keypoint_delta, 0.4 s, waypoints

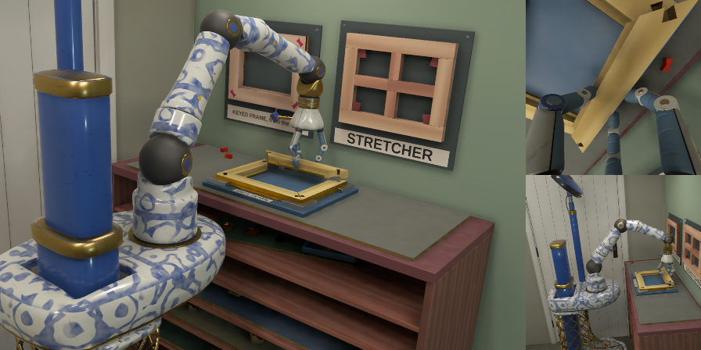R 140 447 1588, -1 100 -2, 61 2 79, 41, tips 0 -35 147, 22 13 145, -21 13 145. Base. Camera 519, 2 30 95, 100 -6 0

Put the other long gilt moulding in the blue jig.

R500513501508500511489500486t500522492i494483494m505484495 B500500500
